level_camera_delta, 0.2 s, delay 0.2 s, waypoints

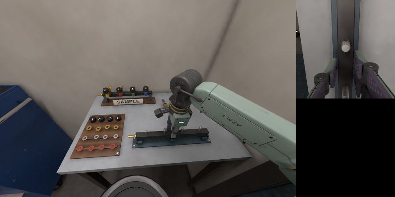R 109 394 244, 1 100 0, -7 0 100, 24. Base. Camera 467, 0 64 77, 100 0 0

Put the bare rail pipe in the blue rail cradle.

R501513500501501501492 B499500500
